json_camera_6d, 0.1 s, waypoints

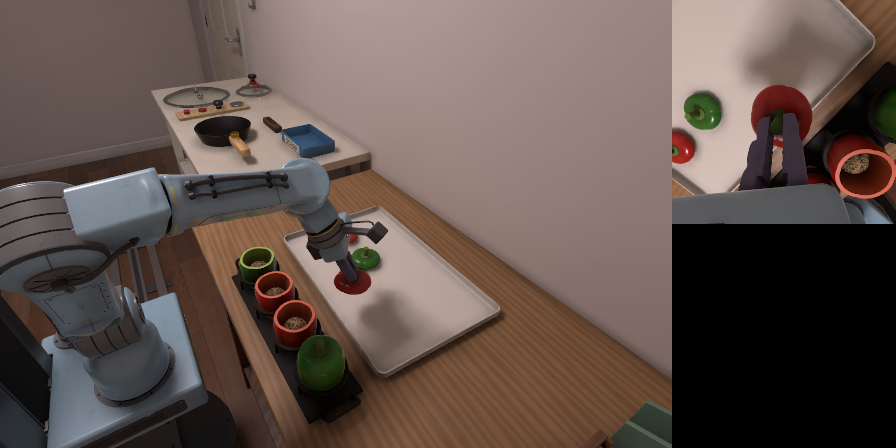R 27 91 672, 43 76 48, -15 59 -80, 11. Camera 587, 0 -81 -59
{"arm": {"position": [0.027, 0.091, 0.672], "rotation": [0.891, -0.271, -0.363, -0.145, 0.588, -0.796], "gripper": 0.011}}

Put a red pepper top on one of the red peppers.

{"arm": {"position": [0.005, 0.098, 0.656], "rotation": [0.896, -0.278, -0.346, -0.126, 0.588, -0.799], "gripper": 0.008}}
